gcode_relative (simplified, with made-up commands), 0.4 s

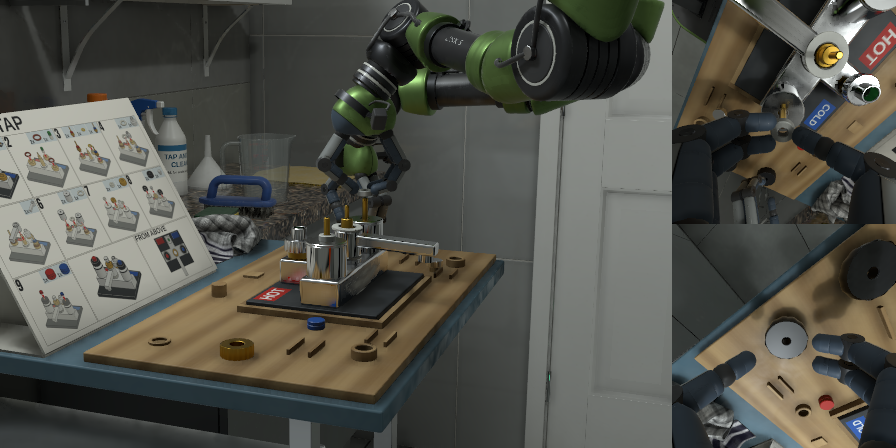R 565 -279 51, 0 0 -100, -86 51 0, 49, tips 0 -34 131, 12 33 132, -12 33 132. L 479 -78 142, -1 1 -100, 87 49 -1, 13, tips 0 16 129, 12 -15 130, -12 -14 131. Base. Camera 52 1174 379, 34 -92 -21, -94 -35 0

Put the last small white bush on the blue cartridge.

T1 G91 G1 X0.0 Y0.0 Z0.0 A0.0 B0.0 C0.0 S49.5
T2 G91 G1 X-0.2 Y0.5 Z-4.3 A0.0 B0.0 C0.0 S0.0
